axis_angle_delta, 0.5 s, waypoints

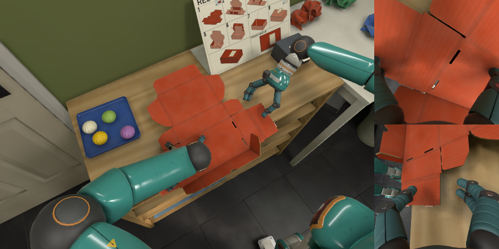R 562 -102 837, -20 62 -76, 98 14 -14, 79, tips 0 -49 145, 12 47 147, -12 47 147. L 469 219 803, 33 7 -94, 53 -84 12, 126, tips 0 102 126, 12 -103 128, -12 -102 128. Base. Camera 217 269 1531, 46 -13 -88, -36 -93 -5

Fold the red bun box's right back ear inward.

right position: 0.0 0.1 -0.3; rotation: -0.84 0.37 -0.39 0.2; gripper: 8.0; thumb: 0.0 0.0 0.0; index: 0.0 0.0 0.0; middle: 0.0 0.0 0.0
left position: 0.1 0.0 -0.8; rotation: -0.83 -0.43 -0.37 1.2; thumb: 0.0 -0.3 0.3; index: 0.0 0.2 0.1; middle: 0.0 0.4 0.3
